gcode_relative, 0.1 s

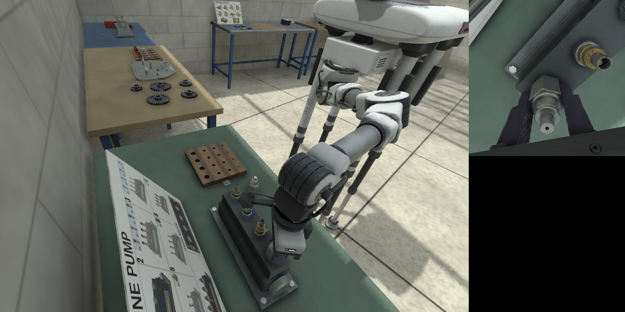R 818 316 136, 0 0 -100, -65 -76 1, 32. Base. Camera 1063 439 596, -49 -60 -64, -81 58 8

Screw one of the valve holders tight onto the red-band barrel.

G91 G1 X-0.2 Y-0.4 Z-0.3 A0.0 B0.1 C-2.5 S19.8
